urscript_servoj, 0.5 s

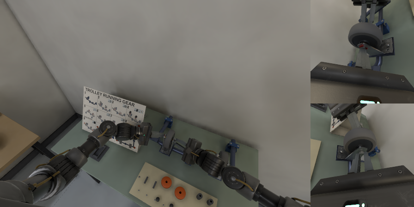R joints 21 32 -64 100 -1 -20 -11, 505 -49 136, 61 66 -43, 71 -23 66, 12. L joints 23 19 -32 75 -51 1 134, 535 41 136, 28 -88 -37, -55 17 -82, 0. Torso joints 926. Base. Camera 129 12 816, 68 10 -73, 15 -99 0
servoj([0.3698, 0.5528, -1.1136, 1.7409, -0.0219, -0.3555, -0.1845]) # right
rq_move(227) # right
servoj([0.4059, 0.3392, -0.5527, 1.3157, -0.8970, 0.0250, 2.3356]) # left
rq_move(255) # left
set_torso([0.926])
set_base([0.000, 0.000, 0.0000])

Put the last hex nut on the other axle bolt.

servoj([0.6299, 0.5001, -0.9852, 1.4555, -0.8260, 0.0139, 0.8293]) # right
rq_move(254) # right
servoj([0.4069, 0.3358, -0.5553, 1.3141, -0.8988, 0.0267, 2.3347]) # left
set_base([0.000, 0.000, 0.0002])
